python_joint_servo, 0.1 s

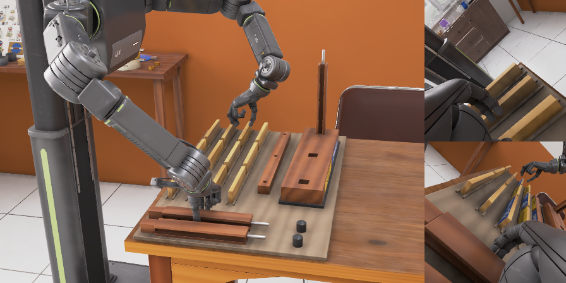R joints 83 62 -128 81 -29 48 66, 427 -319 800, 0 7 -100, -4 100 7, 43, tips 12 12 104, 20 67 105, 6 67 105, -8 34 56, -18 33 50. L joints 86 35 -121 89 -63 80 46, 399 195 837, 0 0 -100, 100 3 0, 30, tips 13 -18 104, 20 -60 105, 5 -61 105, -8 -34 56, -18 -33 50. Torso joints 752. Base. Camera 828 -1475 1479, -28 88 -38, 96 29 -3
right.servo_j([1.441, 1.075, -2.228, 1.416, -0.506, 0.842, 1.156])
right.gripper.move(0.043)
right.move_thumb(0.012, 0.012, 0.104)
right.move_index(0.020, 0.067, 0.105)
right.move_middle(0.006, 0.067, 0.105)
right.move_ring(-0.008, 0.034, 0.056)
right.move_little(-0.018, 0.033, 0.050)
left.servo_j([1.499, 0.619, -2.117, 1.554, -1.096, 1.394, 0.795])
left.gripper.move(0.030)
left.move_thumb(0.013, -0.018, 0.104)
left.move_index(0.020, -0.060, 0.105)
left.move_middle(0.005, -0.061, 0.105)
left.move_ring(-0.008, -0.034, 0.056)
left.move_little(-0.018, -0.033, 0.050)
torso.move(0.752)
base.move(0.000, 0.000, 0.000)

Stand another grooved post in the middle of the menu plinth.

right.servo_j([1.434, 1.075, -2.223, 1.411, -0.499, 0.843, 1.146])
right.gripper.move(0.042)
right.move_thumb(0.012, 0.011, 0.104)
right.move_index(0.020, 0.066, 0.105)
right.move_middle(0.006, 0.066, 0.105)
right.move_ring(-0.008, 0.034, 0.055)
left.move_thumb(0.012, -0.018, 0.104)
left.move_index(0.020, -0.061, 0.105)
left.move_little(-0.018, -0.034, 0.050)
base.move(0.000, 0.000, -0.001)
